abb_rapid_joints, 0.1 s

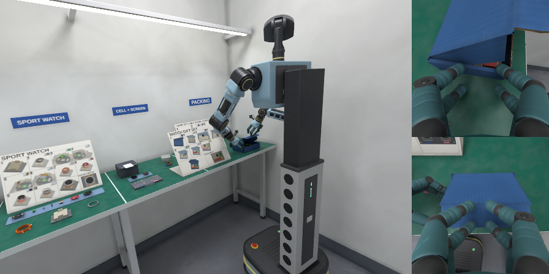R joints -10 14 -20 119 0 -72 108, 449 -153 150, 55 7 -83, 13 -99 0, 14, tips 19 -15 131, 19 15 131, -19 15 131, -19 -15 131. L joints 33 17 -67 65 73 -35 41, 478 -44 47, 20 -66 -73, -96 -29 0, 44, tips 19 30 131, 19 -30 131, -19 -30 131, -19 30 131. Torso joints 863. Base. Camera -707 881 506, 86 -46 -23, -49 -87 -8
T_ROB_R: MoveAbsJ [-9.7,14.3,-20.3,119.4,-0.1,-72.5,108.2], vmax, fine, tool0;
T_ROB_R: g_MoveTo 13.5;
T_ROB_R: Set_thumb [18.8,-15.1,130.8];
T_ROB_R: Set_index [18.6,14.6,130.8];
T_ROB_R: Set_middle [-18.6,15.1,130.9];
T_ROB_R: Set_ring [-18.6,-15.3,131.0];
T_ROB_L: MoveAbsJ [33.0,16.6,-66.5,65.2,72.6,-34.6,41.2], vmax, fine, tool0;
T_ROB_L: g_MoveTo 44.2;
T_ROB_L: Set_thumb [18.6,30.3,131.1];
T_ROB_L: Set_index [18.6,-30.2,131.1];
T_ROB_L: Set_middle [-18.6,-30.2,131.0];
T_ROB_L: Set_ring [-18.6,30.2,131.2];
Set_torso [862.6];
Set_base [0.0,0.0,0.0];

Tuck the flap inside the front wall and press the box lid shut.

T_ROB_R: MoveAbsJ [-14.3,14.9,-20.5,117.1,-3.6,-61.9,109.8], vmax, fine, tool0;
T_ROB_R: g_MoveTo 13.9;
T_ROB_R: Set_thumb [18.9,-14.6,131.0];
T_ROB_R: Set_index [18.6,15.0,130.9];
T_ROB_R: Set_middle [-18.6,15.3,130.9];
T_ROB_R: Set_ring [-18.6,-15.2,130.6];
T_ROB_L: MoveAbsJ [33.1,16.3,-66.8,64.9,72.3,-34.7,41.2], vmax, fine, tool0;
T_ROB_L: g_MoveTo 45.4;
T_ROB_L: Set_thumb [18.6,30.2,131.8];
T_ROB_L: Set_index [18.6,-30.8,131.4];
T_ROB_L: Set_middle [-18.6,-29.3,131.7];
T_ROB_L: Set_ring [-18.6,30.5,130.8];
Set_base [0.0,-0.1,0.0];
